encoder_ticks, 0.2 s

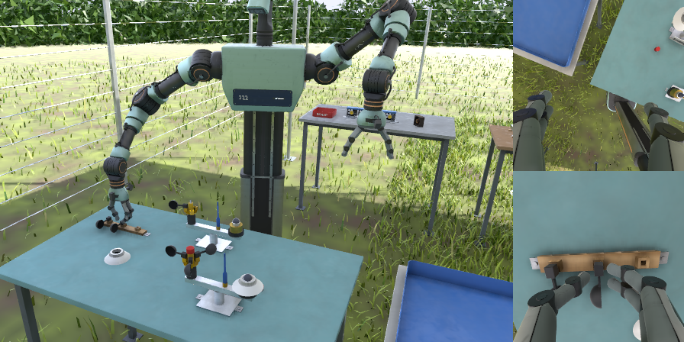R joints -36 55 77 64 -48 -85, 200 -584 56, 0 0 -100, 34 94 0, 24, tips 0 -21 145, 12 20 147, -12 20 146. L joints -21 136 122 121 -49 119, 411 361 452, 0 0 -100, 0 -100 0, 126, tips 0 75 145, 12 -74 147, -12 -74 147. Torso joints 929. Base. Camera 1724 59 885, -93 -5 -36, -5 100 2
1642,2676,2924,2779,1505,1086,24,0,-21,145,12,20,147,-12,20,146,1808,3600,3434,3423,1495,3402,126,0,75,145,12,-74,147,-12,-74,147,929,0,0,2048

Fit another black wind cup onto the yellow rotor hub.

1673,2645,2892,2758,1497,1059,15,0,-16,145,12,15,147,-12,16,146,1808,3600,3433,3423,1495,3402,126,0,75,145,12,-74,147,-12,-74,147,929,0,0,2048
